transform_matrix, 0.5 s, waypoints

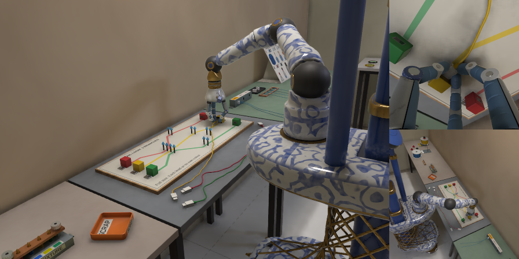R 534 -228 37, -2 3 -100, 97 24 -2, 11, tips 0 -17 146, 9 8 145, -8 9 143. Base. Camera -209 952 547, 55 -75 -37, -82 -57 -6
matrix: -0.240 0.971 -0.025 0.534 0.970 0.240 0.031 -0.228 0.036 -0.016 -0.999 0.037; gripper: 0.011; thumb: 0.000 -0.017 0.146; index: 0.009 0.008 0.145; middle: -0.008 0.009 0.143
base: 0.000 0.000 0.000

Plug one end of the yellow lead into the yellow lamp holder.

matrix: -0.238 0.971 -0.024 0.534 0.971 0.239 0.021 -0.244 0.026 -0.018 -1.000 0.037; gripper: 0.000; thumb: 0.000 -0.003 0.139; index: -0.006 -0.003 0.135; middle: 0.002 -0.001 0.136
